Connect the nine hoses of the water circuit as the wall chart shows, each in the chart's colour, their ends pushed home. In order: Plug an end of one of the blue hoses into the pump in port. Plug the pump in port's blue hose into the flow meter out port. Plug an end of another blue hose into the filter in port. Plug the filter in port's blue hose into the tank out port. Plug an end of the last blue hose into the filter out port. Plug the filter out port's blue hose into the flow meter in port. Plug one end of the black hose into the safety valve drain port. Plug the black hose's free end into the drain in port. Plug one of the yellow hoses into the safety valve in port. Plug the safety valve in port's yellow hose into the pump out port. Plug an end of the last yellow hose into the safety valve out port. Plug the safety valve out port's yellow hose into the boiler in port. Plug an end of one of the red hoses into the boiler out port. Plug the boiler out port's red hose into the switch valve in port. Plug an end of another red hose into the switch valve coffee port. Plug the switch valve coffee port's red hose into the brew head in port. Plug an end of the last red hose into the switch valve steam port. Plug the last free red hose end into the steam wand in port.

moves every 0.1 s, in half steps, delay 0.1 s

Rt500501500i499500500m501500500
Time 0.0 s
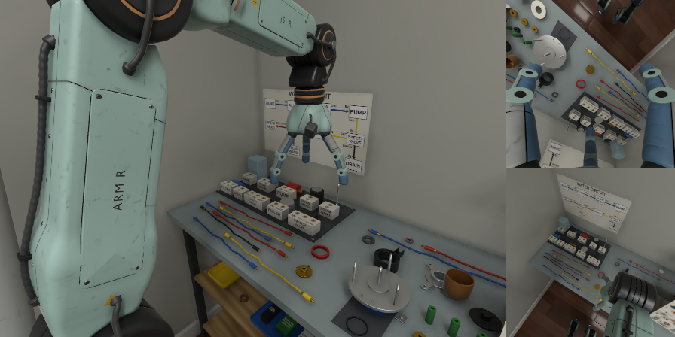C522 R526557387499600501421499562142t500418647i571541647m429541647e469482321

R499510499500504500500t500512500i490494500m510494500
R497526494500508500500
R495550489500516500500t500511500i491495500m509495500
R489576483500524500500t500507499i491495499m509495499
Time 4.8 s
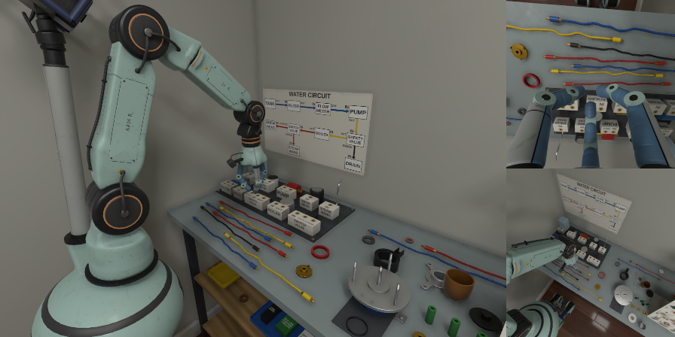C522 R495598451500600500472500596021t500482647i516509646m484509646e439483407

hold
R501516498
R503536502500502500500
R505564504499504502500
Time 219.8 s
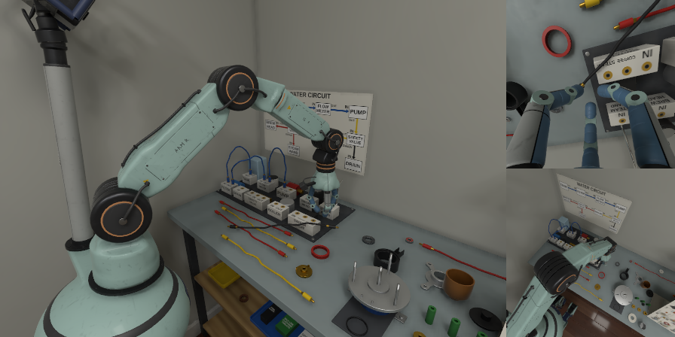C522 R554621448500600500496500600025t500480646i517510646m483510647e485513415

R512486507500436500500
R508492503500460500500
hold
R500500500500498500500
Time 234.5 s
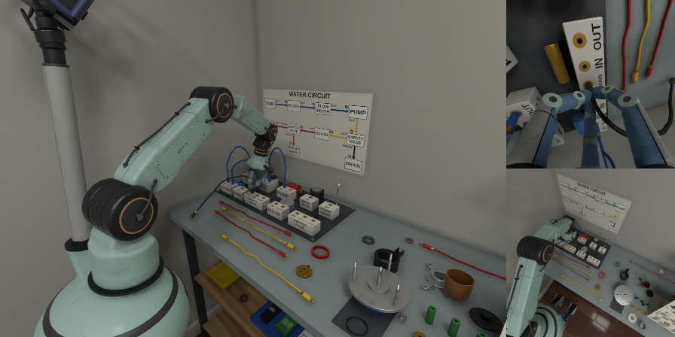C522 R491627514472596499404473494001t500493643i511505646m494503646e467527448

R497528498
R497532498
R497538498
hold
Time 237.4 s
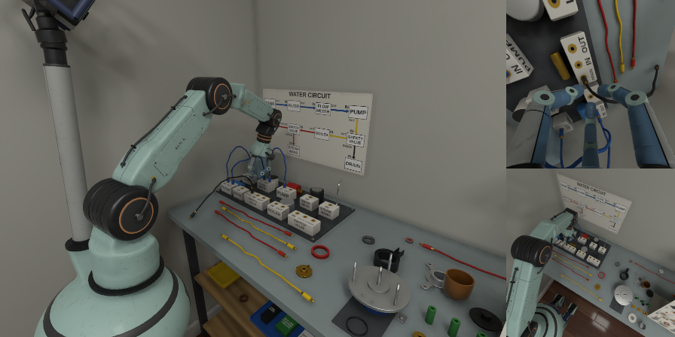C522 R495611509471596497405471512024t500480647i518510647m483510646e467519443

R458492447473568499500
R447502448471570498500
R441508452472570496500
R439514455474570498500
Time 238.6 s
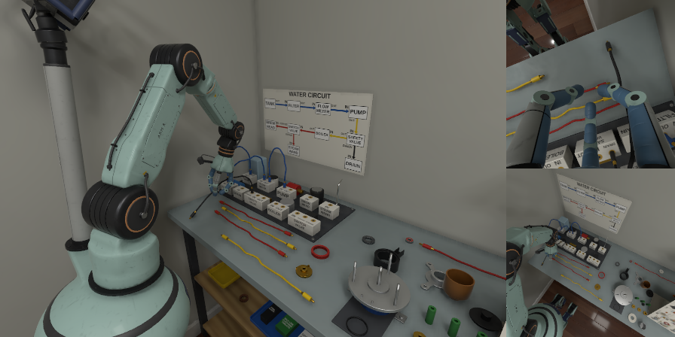C522 R454617485469594488519519596024t500480647i518510647m483510646e449499432

R418530497476570489500
R420530496479568488500
R423532498480564487500
R437540499483550489500
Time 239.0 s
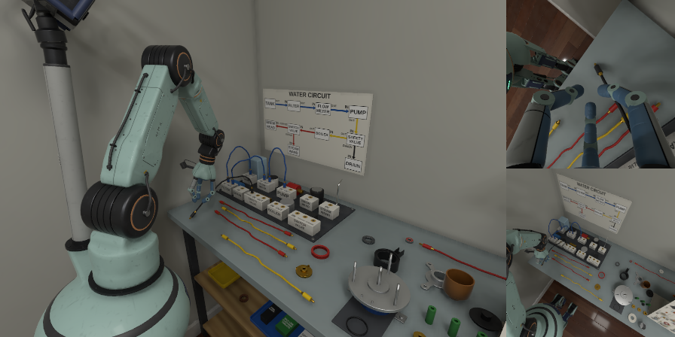C522 R436624484471595486565531569024t500480647i518510647m483510646e442499436

R459550501489536494500
R488552506494520498500
R508548509498508499500
R515532509
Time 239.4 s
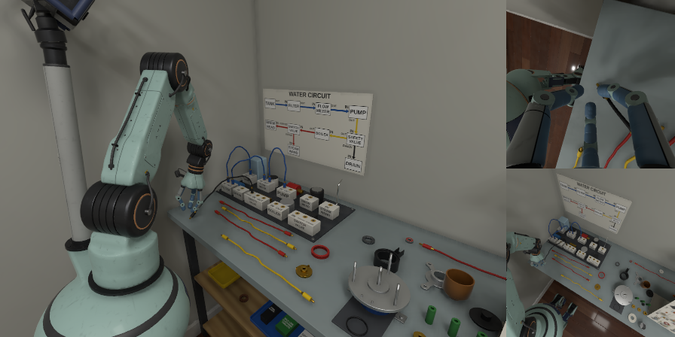C522 R427634484472595484583532545024t500480647i518510647m483510646e439504442

R514516508
R508506503
hold
R500500500
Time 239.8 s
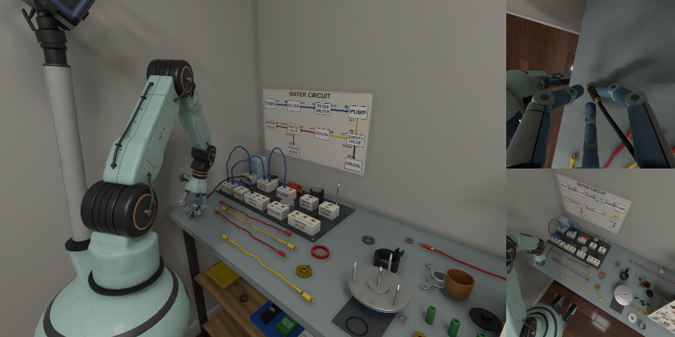C522 R430639486472595485584532545024t500480647i518510647m483510646e441508445

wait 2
R502504501503500500500
R505508504506500499500
R505512504507500501500
R503512502507500501500
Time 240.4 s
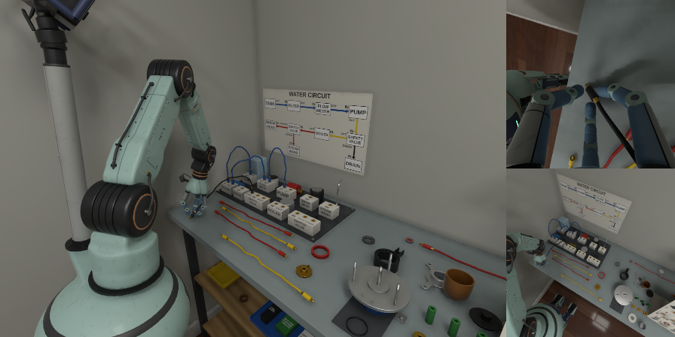C522 R430640486473595487584530545024t500480647i518510647m483510646e441508445

hold
hold
hold
Rt500506500i495497500m504498501
hold
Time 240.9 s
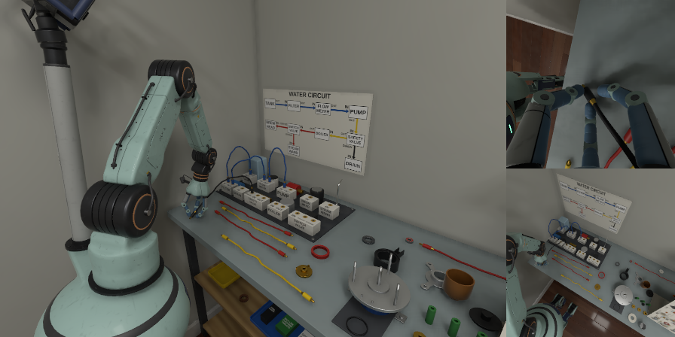C522 R430641486473596490584529546024t500480647i518510647m483510646e442508445

Rt500506500m504498500
Rt500506500i495497500m506497500
Rt500501500i495497500m506497500
Rt500502499i498499499m502499499
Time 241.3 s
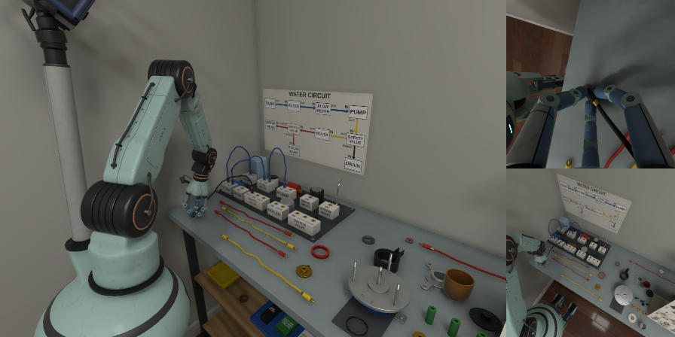C522 R430641486473596490584529546014t500486647i513508647m487508647e442508445

Rt500509495i489493493m511493493
Rt500518490i479489485m520488485
Rt500522487i474485480m526485480
Ri475486481
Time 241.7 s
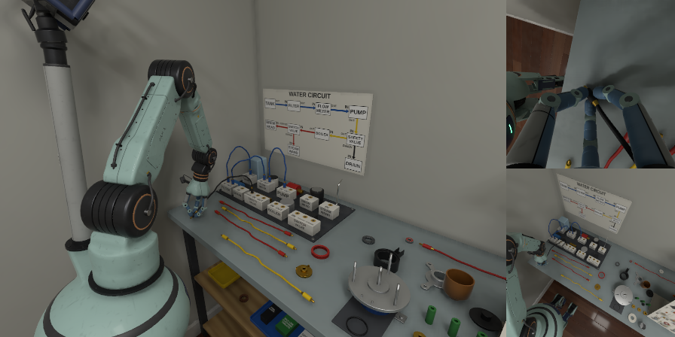C522 R430641486473596490584529546009t500488646i511506646m489506646e442508445

Rm525487482
hold
hold
R506490502
R512476507501500498500
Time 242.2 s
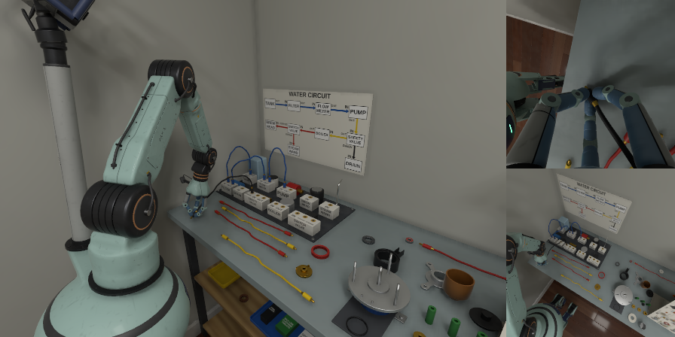C522 R430641486472596490584529546008t500489646i511506646m489505646e442508445

R522458514502498494500
R526444522502494484500
R527440537507488468500
R527444549514484453500
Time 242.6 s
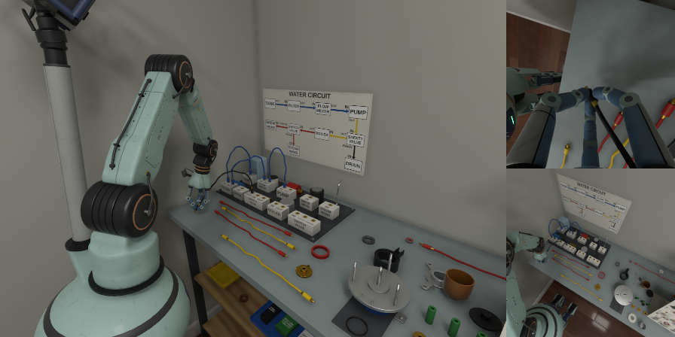C522 R435633489478597490584524548008t500489646i511506646m489505646e441503441

R527448557520482445500
R527452559526484444500
R529452561532486449500
R532454560537486456500i475487483m526488482
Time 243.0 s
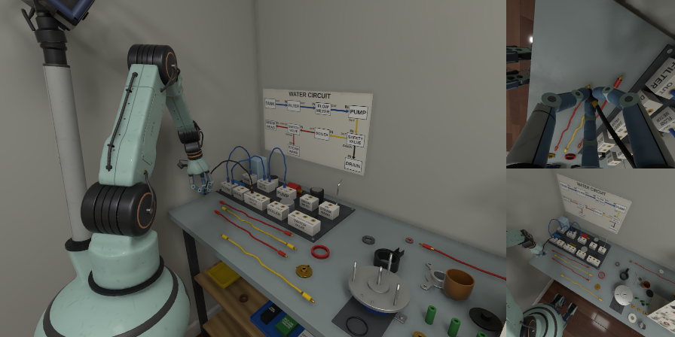C522 R442622501516599503579485559008t500489646i511506646m489505646e433498437

R545464556532484469500
R562478551525480481500
R587496545515478491500
R601510536505476497500
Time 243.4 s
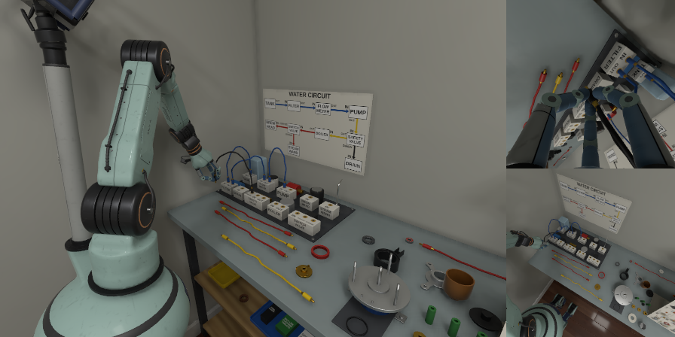C522 R453613514536589528565454561008t500490646i511506646m489506646e432496434

R598520531502476497500
R585526528502476497500
R560530524501482498500
R540530521503488500500
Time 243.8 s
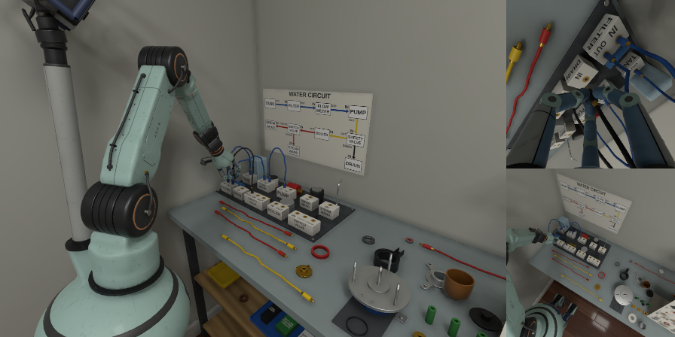C522 R473617521532587537552451570008t500490646i511506646m489506646e441500437

R523524516503492500500
R511516509500494500500
R506508502i475486481m525486481
hold
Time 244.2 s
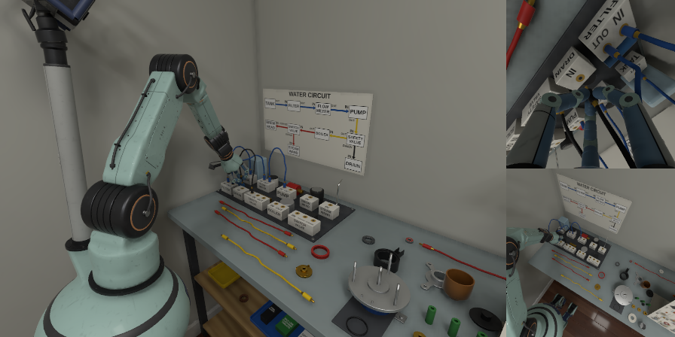C522 R479622525530587540547451573007t500490646i511506646m489506646e445505441

hold
hold
hold
R497510500t500520488i474486481m526486481
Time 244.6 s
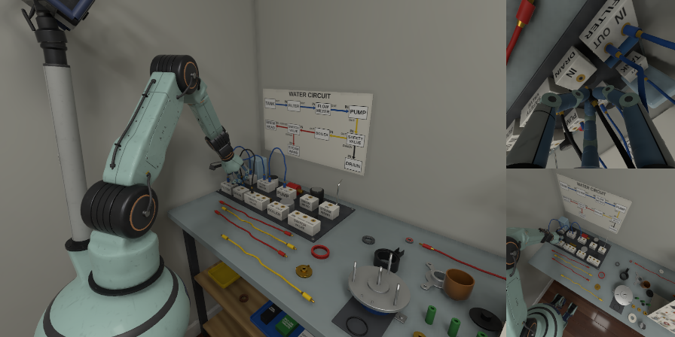C522 R479623525530587539547451573007t500490646i511506646m489505646e446505441

R493518499499502502500t500521487i473485480m527485480
R493520499
R497518500499502502500
R500514500
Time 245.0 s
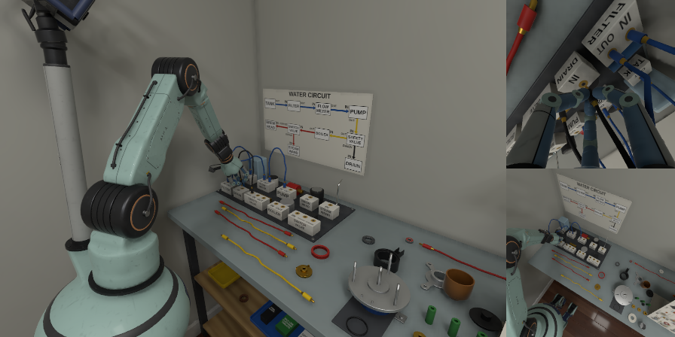C522 R478626525529587539548452573007t500490646i511506646m489505646e446506443

R503508500
R504506501
R504506501
R504508501
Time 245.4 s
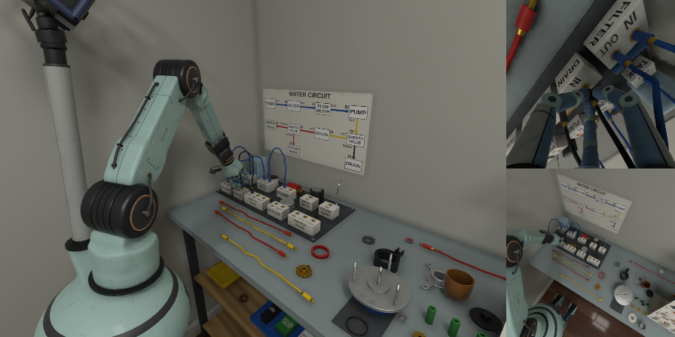C522 R479628525529588538549452573007t500490646i511506646m489505646e446508444

R503508500
R502510501
hold
R502508501
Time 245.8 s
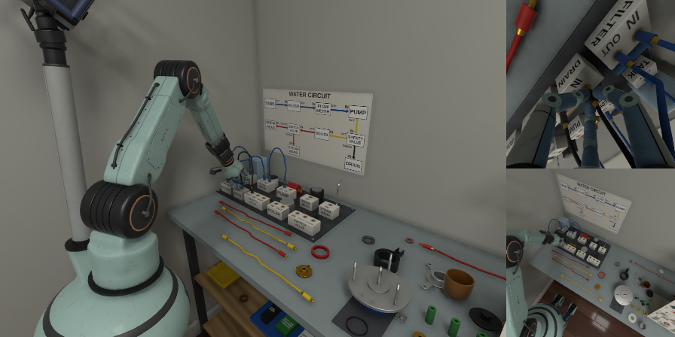C522 R479629524529588538549452573007t500490645i511506646m489505646e447508444

hold
hold
R503512502
R503516502
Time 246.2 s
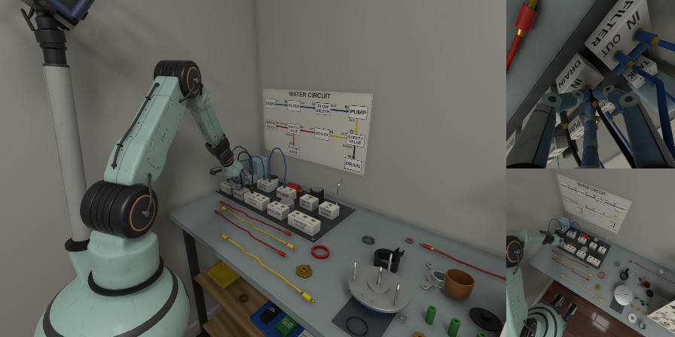C522 R479629524529588539549452573007t500490645i511506646m489506646e447508444

R502520501
R502520501
hold
R503518502
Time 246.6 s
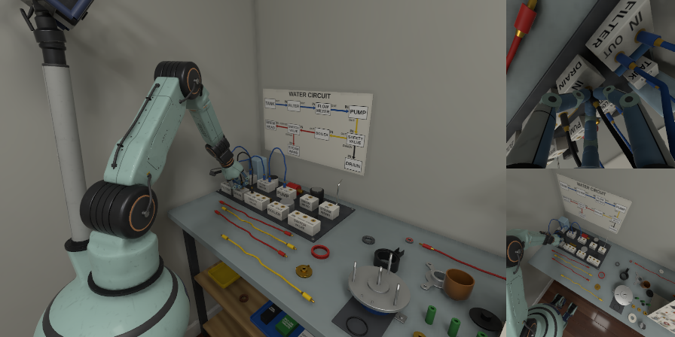C522 R479630524529587539549451572007t500491645i511507646m489506646e447509445

hold
hold
hold
R502506501m527484479
R502498501t500515492i479487486m521487486
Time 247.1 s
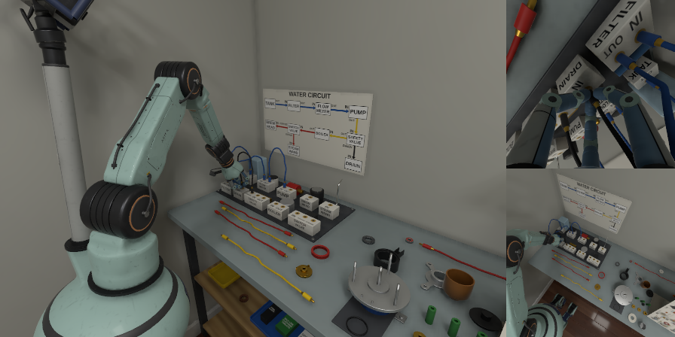C522 R479630524530587539549451572007t500491645i511507646m489507646e447509445

R502496501t500505497i492496496m508496496
Rt500500499i500501500m500501500
Rt500498499i502502500m498503500
Rt500498499i503503500m497503500
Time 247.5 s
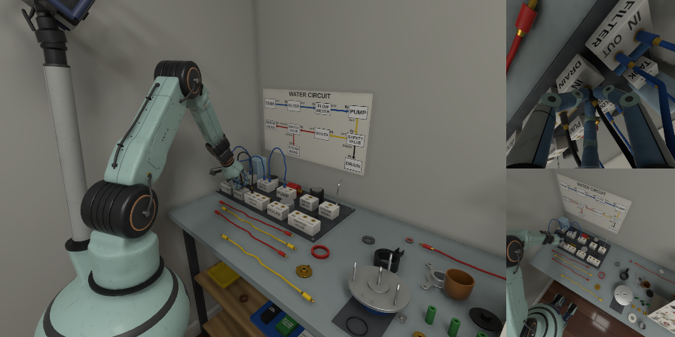C522 R479630524529588538549452573010t500489646i512507646m488506646e447508444

hold
Rt500499500
hold
hold
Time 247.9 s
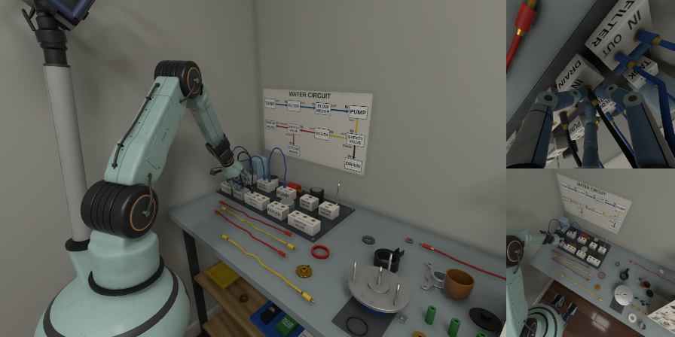C522 R479629524529588538549452573016t500486645i514509646m485509646e447508444

R502498501496500502500i499500500
R506494502494500505500
R506492502494500505500
R503490502494500505500
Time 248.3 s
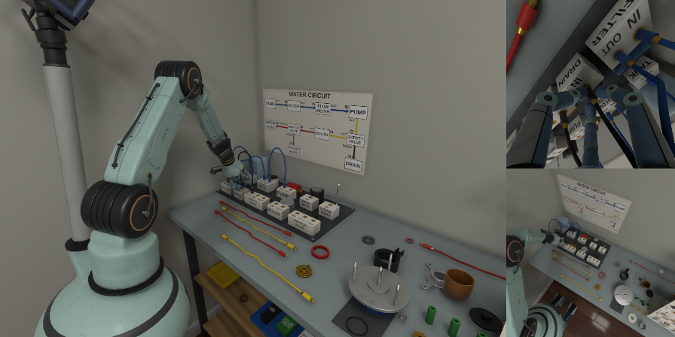C522 R479629525528589536550455574017t500486645i514510646m485509646e447509444

R503488502491500505500t500501499
R503488502492500507500
R502486501492500507500
R502484501494500505500
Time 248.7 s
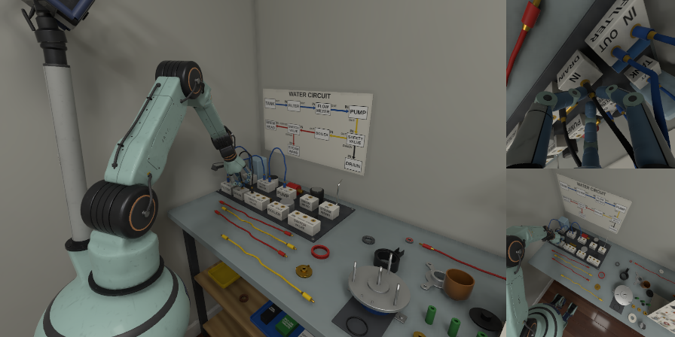C522 R480627525524592531551461576017t500486645i514510646m485509646e448509444

Rt500501499
R502498501499500502500t500501500
Rt500498501i501500500
R500500500t500497502m499500500
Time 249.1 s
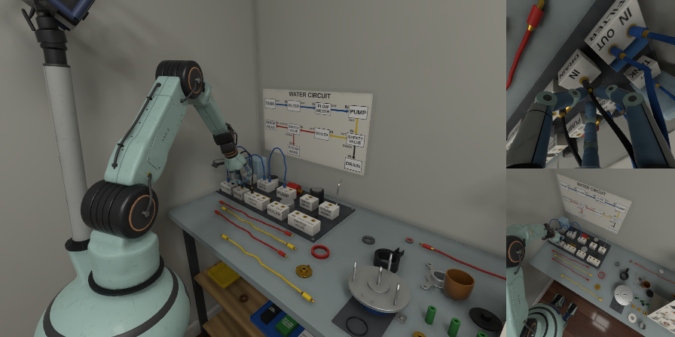C522 R480625525521594528552465578016t500487644i514509646m485509646e448508444

Rt500496502
R494502501i501500500
R492504501t500503501i496497500m504498500
hold
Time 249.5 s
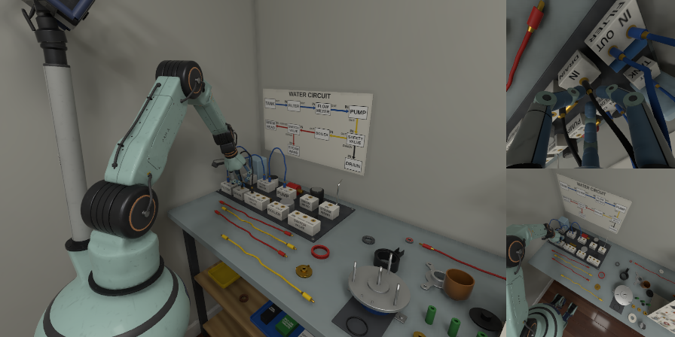C522 R479625525521594528552465578019t500483646i515509646m484509646e448508444

Rt500505500m504498500
Rt500501500i496497500m504497500
Ri496497500m504497500
Ri496497500m504497500
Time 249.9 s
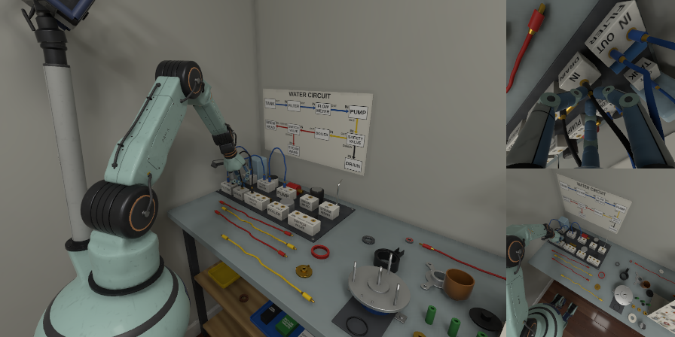C522 R479625525521594528552465578010t500486647i511507647m489506647e447508444

R500502500i500499500m505498500
Rt500500499m505498500
Rt500505498i494496497m505497497
Rt500513494i484491491m513492491
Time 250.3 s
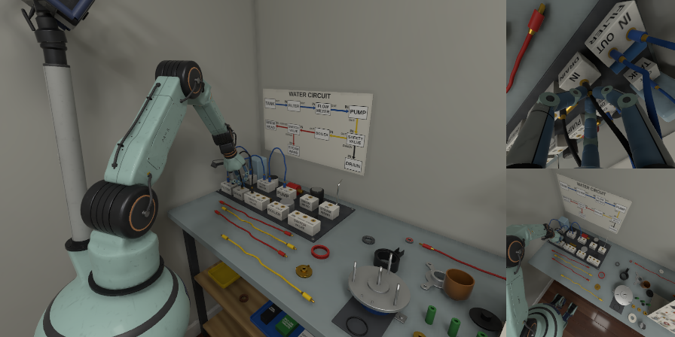C522 R479625525521594528552465578008t500485647i511506647m493504647e447508444

Rt500519490i475486483m521488483
Rt500520489i474486481m523487481
Rt500516491i477488484m521489484
R503506500i476487483m522488483
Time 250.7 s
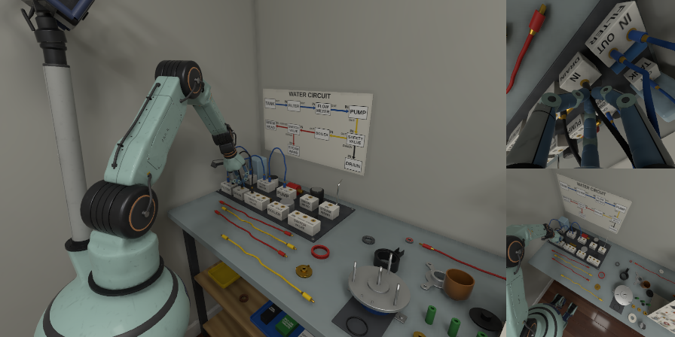C522 R479625525521594528552465578003t500490645i509505647m492503646e447508444

R505512497t500516491i475486482m523488483
R505518497m523488482
R503526500
R503534502
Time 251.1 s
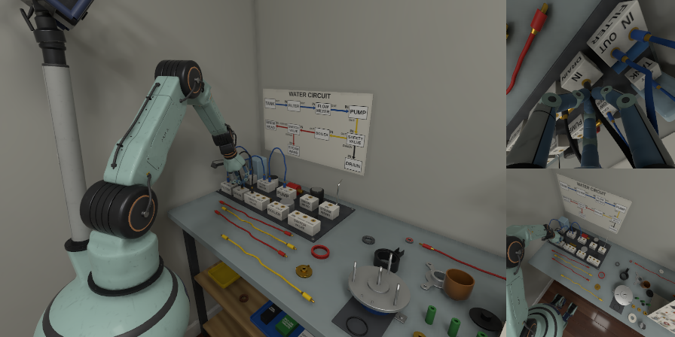C522 R479625524521593529552464577003t500491645i509505647m492503646e448508444

R503538502
R505538504
hold
Rt500513493i477485484m522489484
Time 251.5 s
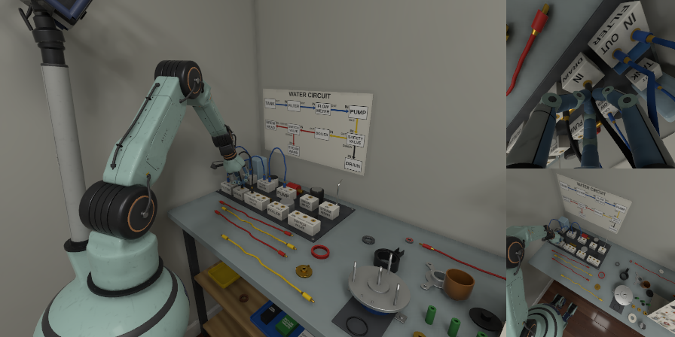C522 R479626524521593529552464577002t500493643i509507646m492503646e448509444

Rt500509496i481488489m517491489
R506534505t500505498i486491493m512494493
R505524506t500500501i492493497m507497497
R505514506
R507512508t500502500i490493496m509496496
R511516509t500503499i489492495m510496495
R509524507t500504499i488492494m511495494
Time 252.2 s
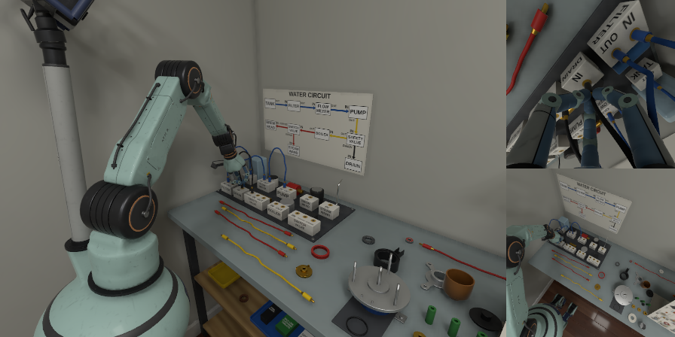C522 R479625524521594528552465578003t500492644i509507646m492503646e448509444

R506530505t500504499i487490493m512494493
R505538504t500504499i486489492m514493492
R505544504t500504499i485488491m515492491
Rt500505499i484487490m516490490
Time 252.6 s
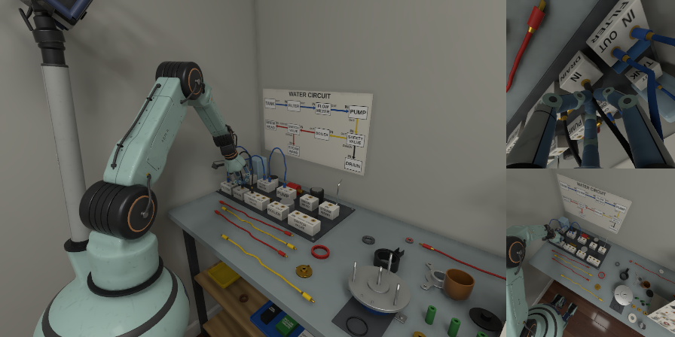C522 R479626525521593529552464577003t500494642i509509647m491506647e448509445

Rt500505498i483486489m517490489
R508534506t500506498i482486488m518489488
Rt500507497i481485487m519489487
Rt500508497i480485487
R508536506i479484486m521488486
R508538506t500509496i478484485m521487485
Rt500510496i477483484m522487484
R509534507t500510495i476483483m523486483
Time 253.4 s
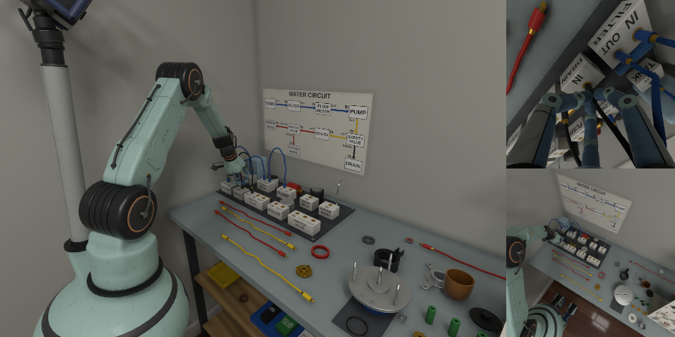C522 R479627524522593529552464577003t500495642i509509647m492505647e448510445

R509516507t500511495i475482482m524486482
R508498506
R508496506t500506497i483487488m517490488
Rt500496501i497496496m503500496
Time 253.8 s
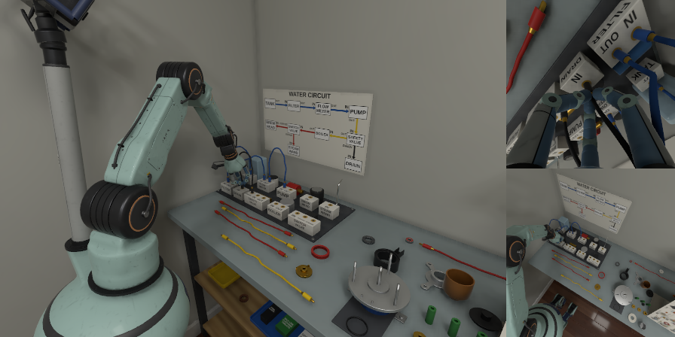C522 R479627525521594528552465578002t500492644i509507647m492502646e448509444

R505500504t500489502i507503499m492508500
Rt500488503i509504500m490510501
Rt500487503i509505500m489511502
Ri505503501m495504502
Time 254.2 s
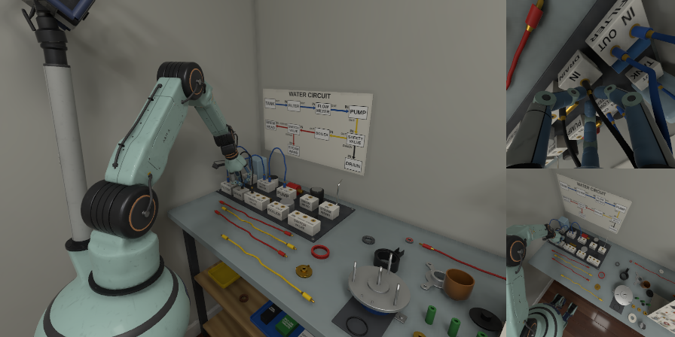C522 R480626525521594528552465578018t500482646i515508646m486508646e448509445

Rt500499501
R498500496t500502500i499500500m501499500
R485494481i499500500
R471488462
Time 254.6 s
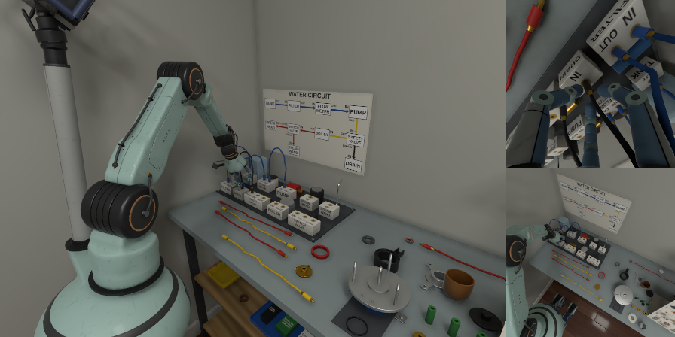C522 R480626524521594528552465578025t500479647i518510647m482511647e448509444

R461488452
R455494450
R453496450
R457496454
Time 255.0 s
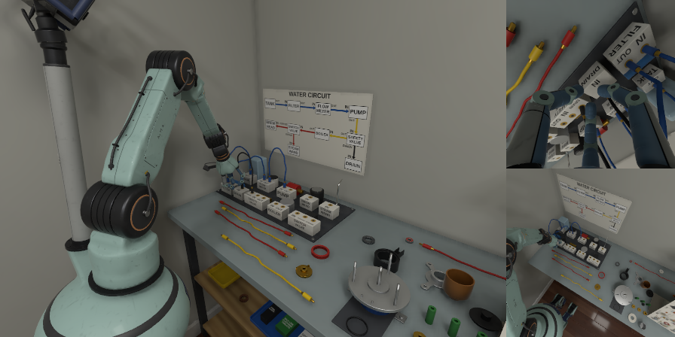C522 R471624514522593528552464577024t500480647i517510646m483510647e444502439

R473498469
hold
R500502500
hold
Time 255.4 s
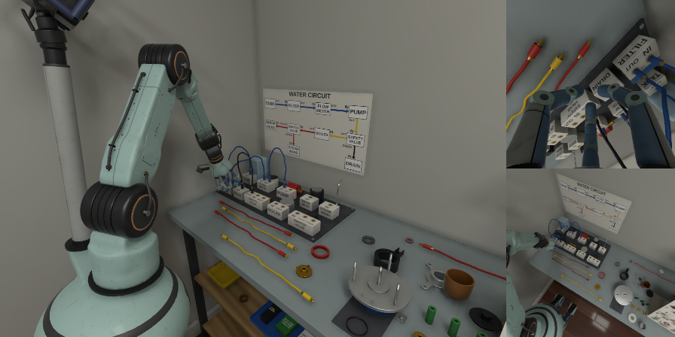C522 R466623509521593528552465577024t500480647i517510646m483510647e442498435

R501502498498498499500t500501500
R510502487494494498500t500505498i494496497m507496497
R521502470490488497500t500501500i499499500m501499500
R540504445484478495500t500507497i492495496m508495496
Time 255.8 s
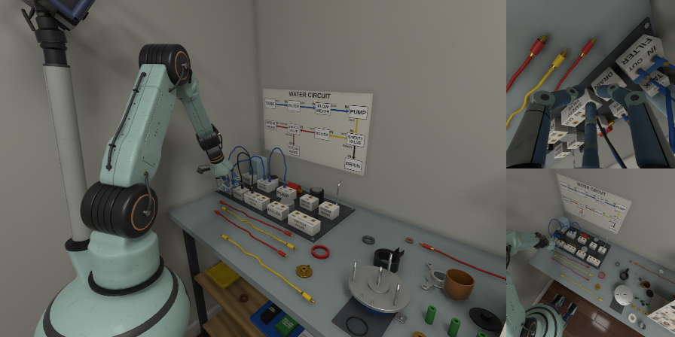C522 R468624507522594526550466580019t500482646i515509645m485509645e442499435

R556506425477470494500t500498501i502501501m498501501
R565506414472466496500t500499501i502501501
R567506410473466499500
R568506406473464502500
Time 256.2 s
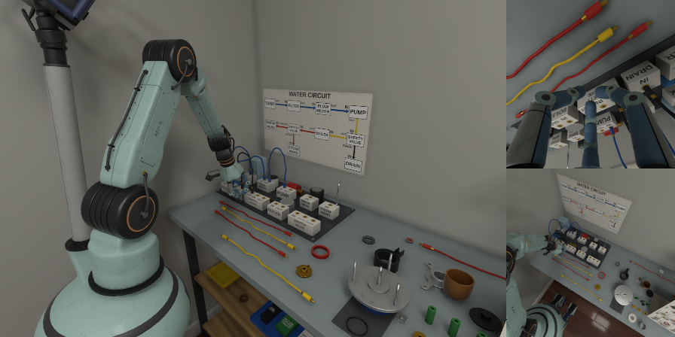C522 R480625490520597515529480594018t500482646i515508646m486508646e447497430

R568506406476464504500
R570506407479466507500
R570506407481468508500
R571506406484468510500
